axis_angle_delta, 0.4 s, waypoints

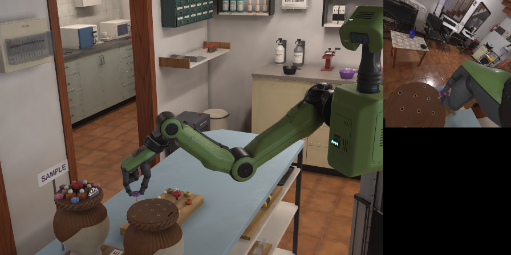R 705 -196 1106, 3 -1 -100, 99 -10 3, 8, tips 17 31 124, 17 62 126, 6 45 63, -10 43 55. Base. Camera 979 1012 1734, -33 -88 -33, -93 36 -3

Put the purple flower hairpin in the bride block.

position: 0.2 -1.3 -1.1; rotation: 0.04 0.00 -1.00 2.1; gripper: 0.0; thumb: 0.3 2.7 -1.1; index: 0.3 -2.8 -1.2; middle: 0.0 0.0 0.0; ring: 0.0 0.0 0.0
base: 0.0 0.0 0.0
